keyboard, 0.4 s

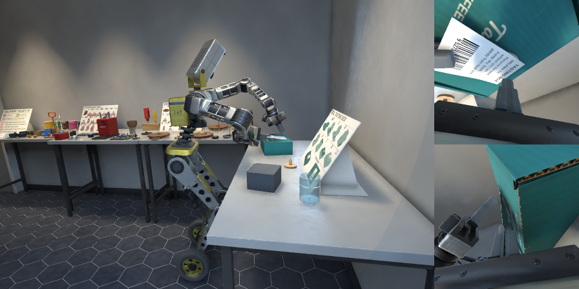R 284 325 1505, 88 15 44, -18 98 1, 0. L 380 313 1504, 40 87 -28, 85 -24 48, 0. Base. Camera 418, -1 23 97, 100 6 0

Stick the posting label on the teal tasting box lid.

R> r2 z14 L> f14
